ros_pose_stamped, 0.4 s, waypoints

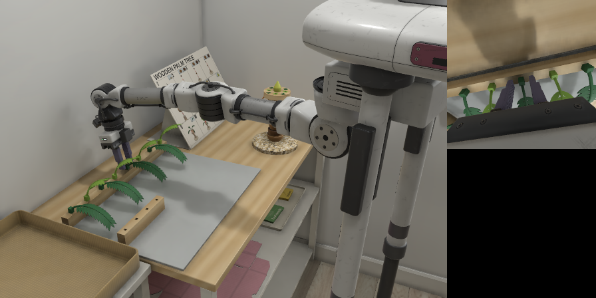R 903 99 66, -19 -6 -98, 27 -96 0, 32. Base. Camera -159 865 774, 57 -68 -46, -76 -64 -1
pose: {position: {x: 0.9029, y: 0.0985, z: 0.0656}, orientation: {x: 0.986, y: 0.136, z: -0.100, w: 0.016}}
gripper: {position: 0.0318}
base: {forward: 0.0000, left: 0.0000, turn_left: 0.000}

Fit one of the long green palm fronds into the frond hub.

pose: {position: {x: 0.9012, y: 0.0979, z: 0.0589}, orientation: {x: 0.986, y: 0.131, z: -0.100, w: 0.016}}
gripper: {position: 0.0000}
base: {forward: -0.0003, left: -0.0001, turn_left: 0.000}
